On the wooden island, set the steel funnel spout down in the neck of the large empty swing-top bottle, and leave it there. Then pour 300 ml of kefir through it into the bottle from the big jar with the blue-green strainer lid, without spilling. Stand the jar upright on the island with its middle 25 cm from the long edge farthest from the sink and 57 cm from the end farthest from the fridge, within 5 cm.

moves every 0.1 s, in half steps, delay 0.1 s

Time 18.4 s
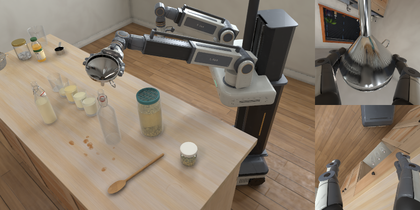C541 R492715631501600500505500400126t500425646i512574647m488574647e515663631 L437639462485492401597516484112t500567646i512443647m488433647e470652527

L460492545467488472500
L464500542471490474500
L474510534476492480500
L480518524483494485500
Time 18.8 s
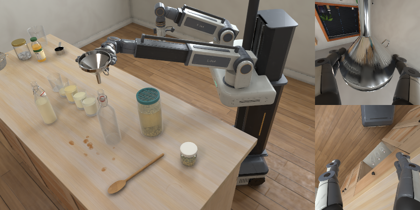C541 R492715631501600500505500400126t500425646i512574647m488574647e515663631 L429639471489475404599496490112t500567646i512443647m488433647e460661533

L490514513491496492500
hold
hold
hold
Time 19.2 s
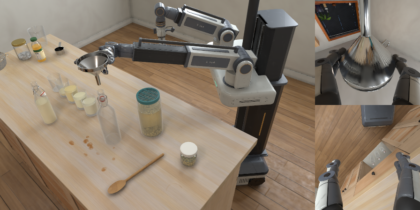C541 R492715631501600500505500400126t500425646i512574647m488574647e515663631 L428641473490471405599492492112t500567646i512443647m488433647e459664533

hold
hold
L504496499
L506496498
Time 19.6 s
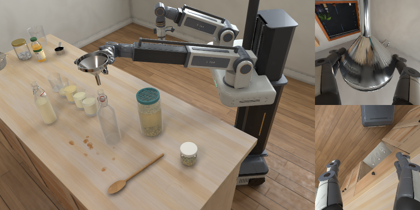C541 R492715631501600500505500400126t500425646i512574647m488574647e515663631 L428641473490471405599492492112t500567646i512443647m488433647e459664533

hold
hold
hold
L503500500
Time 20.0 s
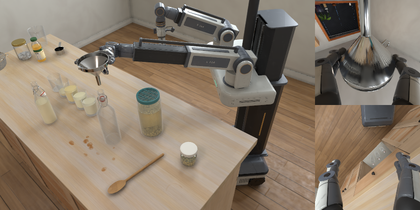C541 R492715631501600500505500400126t500425646i512574647m488574647e515663631 L428641472490471405599492492112t500567646i512443647m488433647e459664533

L503504497
L503506495
L503506495
L502508496
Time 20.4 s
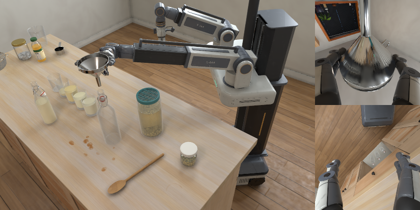C541 R492715631501600500505500400126t500425646i512574647m488574647e515663631 L428642472490471405599492492112t500567646i512443647m488433647e459665532

L502508496
L503506495502500499500
L503506495
L503506495
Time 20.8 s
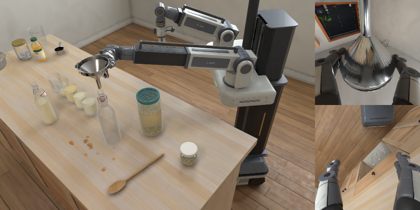C541 R492715631501600500505500400126t500425646i512574647m488574647e515663631 L428645471489472405599491492112t500567646i512443647m488433647e459667532

L503508495
L503508497
L503508500
L503508500
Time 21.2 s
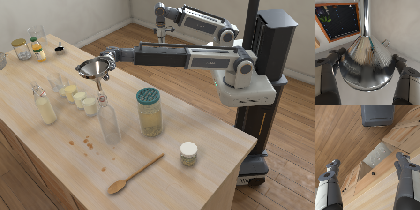C541 R492715631501600500505500400126t500425646i512574647m488574647e515663631 L428647470489472405599491492112t500567646i512443647m488433647e459669531

L503508500
L503508500
L503508500
L503508500
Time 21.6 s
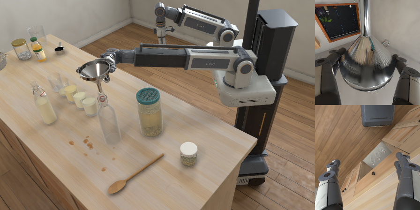C541 R492715631501600500505500400126t500425646i512574647m488574647e515663631 L428649470489472405599491492112t500567646i512443647m488433647e459671531

L503508500
L503508500
L501508502
L501508502
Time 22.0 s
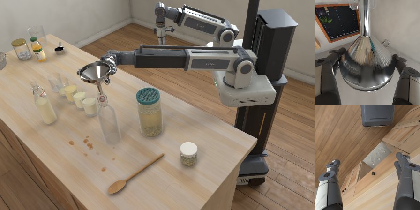C541 R492715631501600500505500400126t500425646i512574647m488574647e515663631 L428652470489472405599491492112t500567646i512443647m488433647e459673531

L503508500
L503510500
L503510500
L501508502
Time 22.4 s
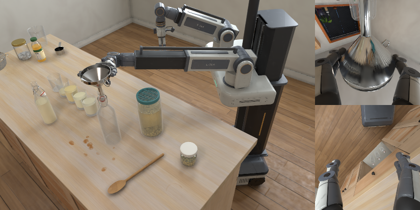C541 R492715631501600500505500400126t500425646i512574647m488574647e515663631 L428654470489472405599491492112t500567646i512443647m488433647e460675531

L503506500
L503508500
L503508500
L503508500
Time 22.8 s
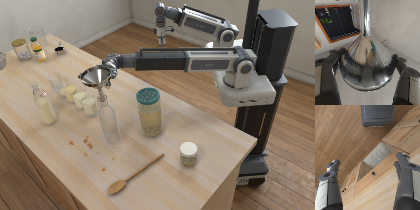C541 R492715631501600500505500400126t500425646i512574647m488574647e515663631 L428657470489472405599491492112t500567646i512443647m488433647e460677531

L503508500t500488503i500509501m500509502
L503510500
L501510502
L501506502
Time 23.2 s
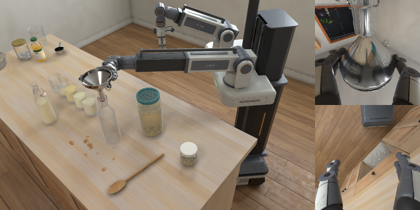C541 R492715631501600500505500400126t500425646i512574647m488574647e515663631 L428659470489472405599491492112t500567646i512443647m488433647e460679531

hold
hold
hold
Lt500494501i500505500m500505501
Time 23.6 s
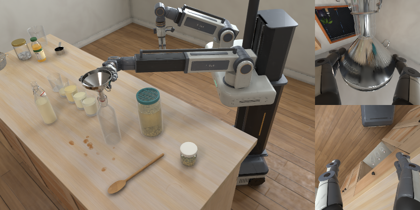C541 R492715631501600500505500400126t500425646i512574647m488574647e515663631 L428660470489472405599491492112t500567646i512443647m488433647e459680531

Lt500500499i500500501m500500501
Lt500502500i500499500m500499500
Lt500503500i500497500m500498500
Lt500503501i500496500m500497500
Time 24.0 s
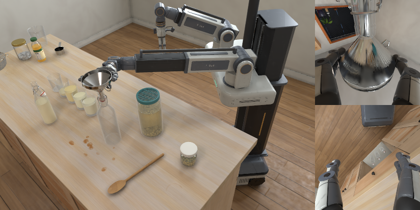C541 R492715631501600500505500400126t500425646i512574647m488574647e515663631 L428659470489472405599491492117t500570645i512441647m488431647e459679531

Lt500504501i500487500m500495500
L503498500t500505500
Li500491500
Lt500501500
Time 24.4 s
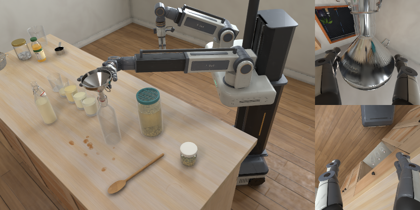C541 R492715631501600500505500400126t500425646i512574647m488574647e515663631 L428660470489472405599491492126t500575645i512427647m488426647e460680531

hold
hold
hold
L505494522
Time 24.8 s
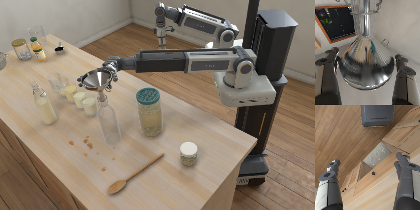C541 R492715631501600500505500400126t500425646i512574647m488574647e515663631 L428660470489472405599491492126t500575646i512426647m488426647e460680531

L507492543
L509490565
L511492574
L514502578
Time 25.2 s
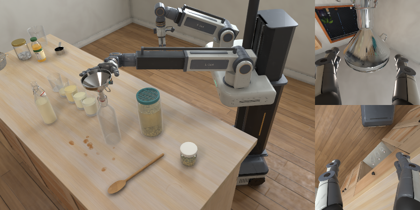C541 R492715631501600500505500400126t500425646i512574647m488574647e515663631 L430659481489472405599491491126t500575646i512426647m488426647e461679541

L522518578503500500500
L533542573508500501500
L548564569511498504500
L560580565514496504500
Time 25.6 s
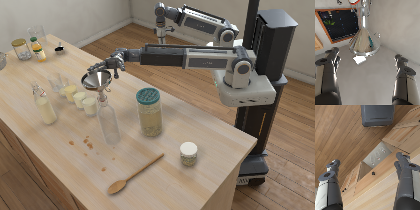C541 R492715631501600500505500400126t500425646i512574647m488574647e515663631 L436667496489476403599492491126t500575646i512426647m488426647e467684554

L567588561514494504500
L572590555517494505500
L575592548517496505500
L579594534517496505500
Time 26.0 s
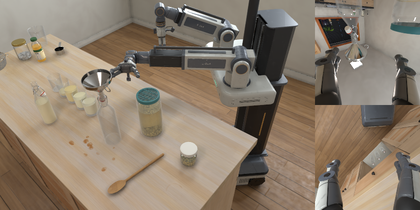C541 R492715631501600500505500400126t500425646i512574647m488574647e515663631 L450686508493486401600496493126t500575646i512426647m488426647e480695565

L583596520515496503500
L583594505515498503500
L583590495515500503500
L574580489515500503500
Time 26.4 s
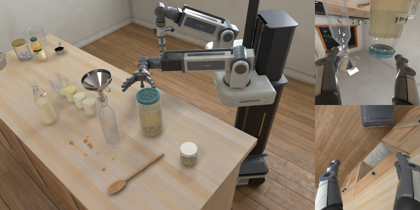C541 R492715631501600500505500400126t500425646i512574647m488574647e515663631 L467706510494496400600498494126t500575646i512426647m488426647e496706566

L562568488513498503500
L548552489510498502500
L535536492508498501500
L520518496
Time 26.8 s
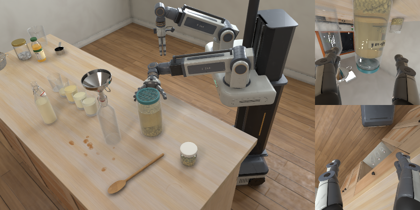C541 R492715631501600500505500400126t500425646i512574647m488574647e515663631 L478718508494503400600500494126t500575646i512426647m488426647e505712564

hold
hold
hold
hold
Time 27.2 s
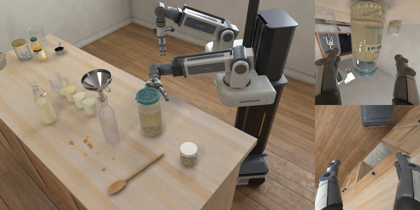C541 R492715631501600500505500400126t500425646i512574647m488574647e515663631 L478719508494504400600500494126t500575646i512426647m488426647e506712564

hold
L500498500
hold
hold
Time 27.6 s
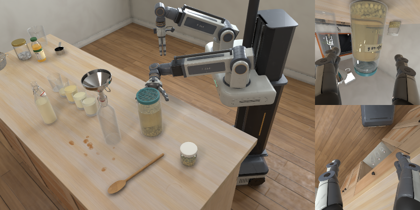C541 R492715631501600500505500400126t500425646i512574647m488574647e515663631 L478719508495504400600500495126t500575646i512426647m488426647e506712564

hold
L499502480
L499504460
L497506438
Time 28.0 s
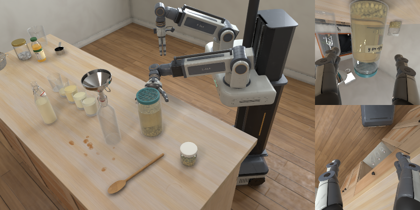C541 R492715631501600500505500400126t500425646i512574647m488574647e515663631 L478720504495504400600500495126t500575646i512426647m488426647e505713561

L495508427
L496506421
L497502426
L498498437500502500500
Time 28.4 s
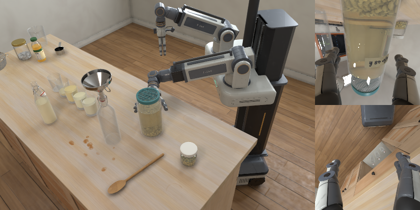C541 R492715631501600500505500400126t500425646i512574647m488574647e515663631 L476721488495504400600500495126t500575646i512426647m488426647e504714549

L501496453
L501496476
L501498492
hold
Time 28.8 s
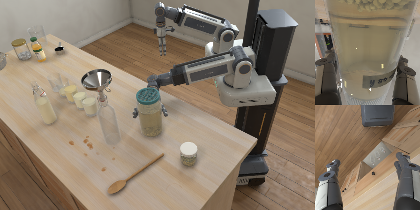C541 R492715631501600500505500400126t500425646i512574647m488574647e515663631 L476721482494503400600500494126t500575646i512426647m488426647e504714544

Lt500496500i500504500m500504500
Lt500495500i500505500m500505500
Lm500505500
Lt500497499i500503499m500504499
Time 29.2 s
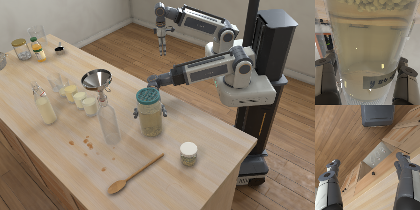C541 R492715631501600500505500400126t500425646i512574647m488574647e515663631 L476721482494504400600500494122t500570646i512431647m488431647e504714544

Lt500497500i500503500m500504500
Lt500496500i500504500m500505500
Lt500496500i500504500m500505500
Li500504500m500505500
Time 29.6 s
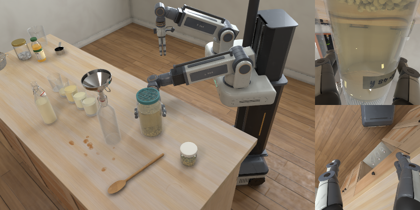C541 R492715631501600500505500400126t500425646i512574647m488574647e515663631 L476721482494504400600500494113t500566646i512435647m488436647e504714544

Lt500497500i500504500m500499500
Lt500496501m500505501
Lt500482503i500513502m500515502
Lt500469502i500523503m500526502
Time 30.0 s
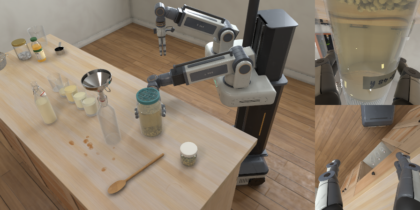C541 R492715631501600500505500400126t500425646i512574647m488574647e515663631 L476721482494504400600500494109t500564646i512438647m488438647e504714544

Lt500465501i500526502m500528501
Lt500464500i500528502m500530501
Li500527501
hold
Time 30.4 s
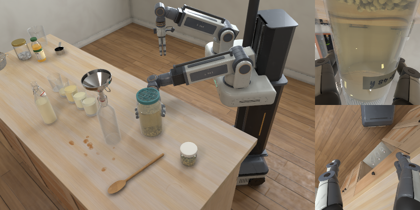C541 R492715631501600500505500400126t500425646i512574647m488574647e515663631 L476721482494504400600500494106t500562646i512439647m488439647e504714544

hold
L501490502500500497500
L501484502499500493500
L501478502498502491500
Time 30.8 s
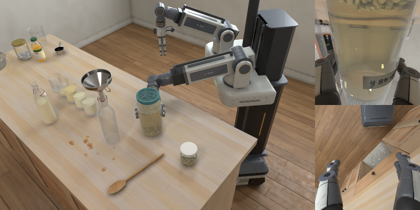C541 R492715631501600500505500400126t500425646i512574647m488574647e515663631 L476721482495504400600498495107t500562646i512439647m488439647e504713544

L503472500497502490500
L504462502499500486500
L504458502499500483500
L504448502501500482500
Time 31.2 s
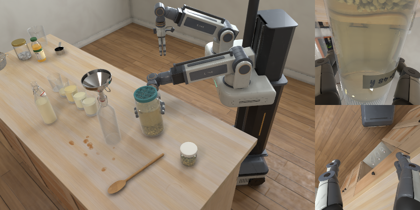C541 R492715630501600500505500400126t500425646i512574647m488574647e515663631 L476716482495504400599488494107t500562646i512439647m488439646e504710544

L506446501501500482500
L506438498502500483500t500464499i500529501m500531500
L506434498504498486500
L507420499506494488500
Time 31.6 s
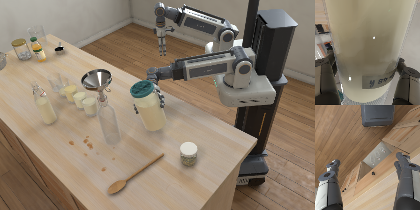C541 R492715630501600500505500400126t500425646i512574647m488574647e515663631 L476706481495506400597477494106t500561646i512438646m488438646e505701544

L507410502503490487500
L507402505500486487500
L505402506499486486500
L506402501499488486500
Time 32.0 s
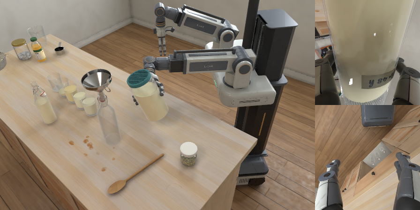C541 R492715630501600500505500400126t500425646i512574647m488574647e515663631 L477690481504508400595467502106t500560646i512437646m488437646e500687544

L505404496499490483500
L502404493499492483500
L499404493501490482500
L492404496502488483500
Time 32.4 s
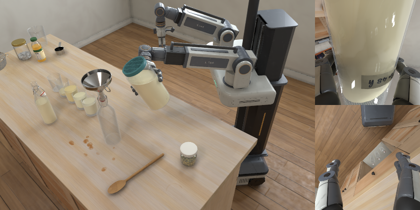C541 R492715630501600500505500400126t500425646i512574647m488574647e515663631 L477672480512507401589456507106t500560646i512437646m488437645e495673542

L486404499502484483500
L479406499502484483500
L473410499502484483500
L469418497502488483500
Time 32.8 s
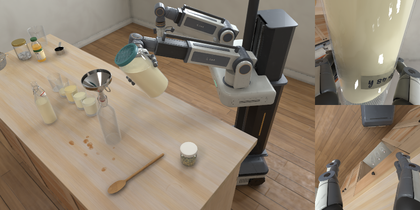C541 R492715630501600500505500400126t500425646i512574647m488574647e515663631 L473655479523507403582445516106t500559646i512436646m488436645e483658540

L467428494501490486500
L475446494502492490500
L482462497501496494500
L494478499499498496500
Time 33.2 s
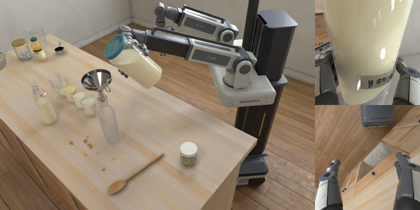C541 R492715630501600500505500400126t500425646i512574647m488574647e515663631 L467646478529507405577439519106t500559646i512436646m488436645e473650538

L501484502
hold
hold
hold
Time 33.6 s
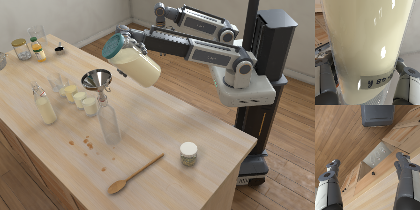C541 R492715630501600500505500400126t500425646i512574647m488574647e515663631 L467645477530505405576439520106t500559646i512436646m488436645e472650538

hold
hold
hold
hold
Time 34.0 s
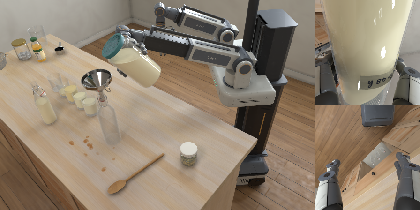C541 R492715630501600500505500400126t500425646i512574647m488574647e515663631 L467645477530505405576439520106t500559646i512436646m488436645e472650538

hold
hold
hold
hold
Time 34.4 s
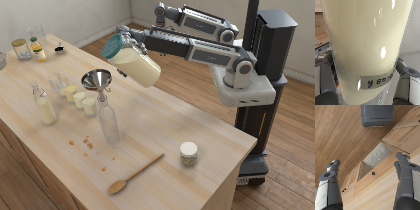C541 R492715630501600500505500400126t500425646i512574647m488574647e515663631 L467645477530505405576439520106t500559646i512436646m488436645e472650538

hold
hold
hold
hold
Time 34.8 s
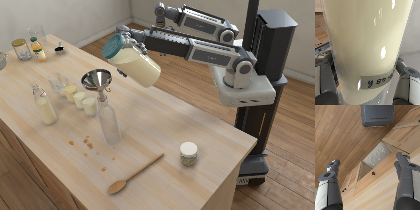C541 R492715630501600500505500400126t500425646i512574647m488574647e515663631 L467645477530505405576439520106t500559646i512436646m488436645e472650538

hold
hold
hold
hold
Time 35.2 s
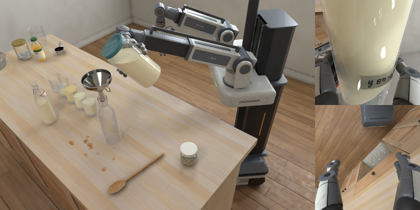C541 R492715630501600500505500400126t500425646i512574647m488574647e515663631 L467645477530505405576439520106t500559646i512436646m488436645e472650538

hold
hold
hold
hold
